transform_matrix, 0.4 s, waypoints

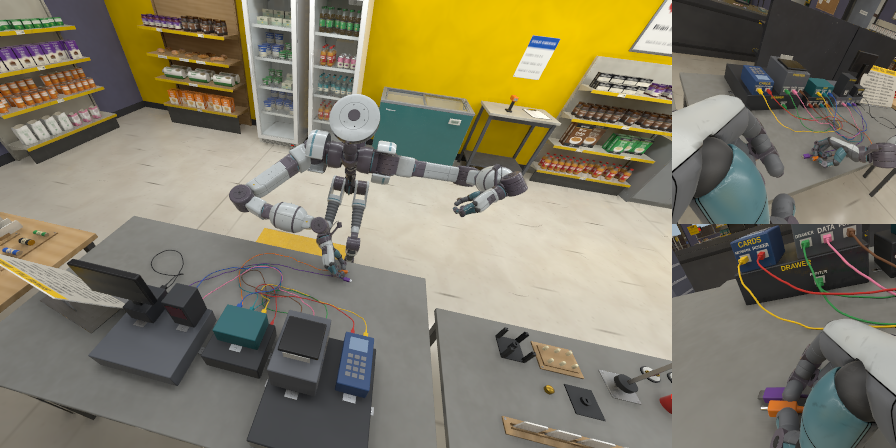R 665 96 15, 9 71 -70, 99 -13 0, 0, tips 24 47 133, 27 76 135, 8 54 86. L 443 520 346, -21 -74 -64, -97 26 1, 10, tips 24 -37 133, 26 -80 135, 9 -54 93. Base. Camera 1440 126 1013, -74 -9 -67, -20 98 9
right matrix: 0.088 0.992 0.093 0.665 0.690 -0.128 0.712 0.096 0.718 0.001 -0.696 0.015; gripper: 0.000; thumb: 0.024 0.047 0.133; index: 0.027 0.076 0.135; middle: 0.008 0.054 0.086
left matrix: -0.158 -0.965 -0.208 0.443 -0.625 0.261 -0.736 0.520 0.765 0.014 -0.644 0.346; gripper: 0.010; thumb: 0.024 -0.037 0.133; index: 0.026 -0.080 0.135; middle: 0.009 -0.054 0.093
base: 0.000 0.000 0.000

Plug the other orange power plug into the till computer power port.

right matrix: 0.125 0.984 0.131 0.671 0.684 -0.181 0.706 0.072 0.718 0.001 -0.696 0.086; thumb: 0.028 0.069 0.119; index: 0.031 0.055 0.122; middle: 0.008 0.054 0.080
left thumb: 0.024 -0.036 0.133; index: 0.026 -0.080 0.136
